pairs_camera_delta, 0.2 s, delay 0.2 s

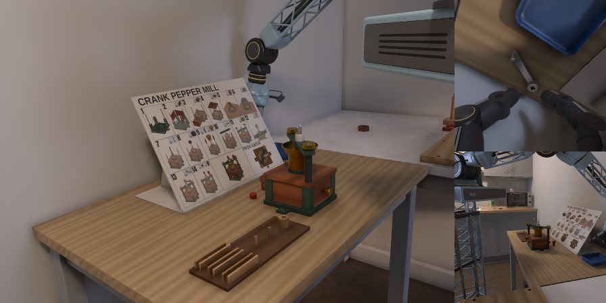R 71 -66 1379, -15 94 31, -18 28 -94, 30, tips 0 -28 176, 30 124 157, 0 25 178, -30 124 157. Base. Camera 1212, -6 -96 -28

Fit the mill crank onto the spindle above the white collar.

position x=-18 y=+6 z=-1 rotation rx=+0.6 ry=-0.1 rz=+2.6 thumb thumb_x=+0 thumb_y=+0 thumb_z=+0 index index_x=+0 index_y=+0 index_z=+0 middle middle_x=+0 middle_y=+1 middle_z=+0 ring ring_x=+0 ring_y=-1 ring_z=+1 | base forward=+0 left=+0 turn_left=+0.0
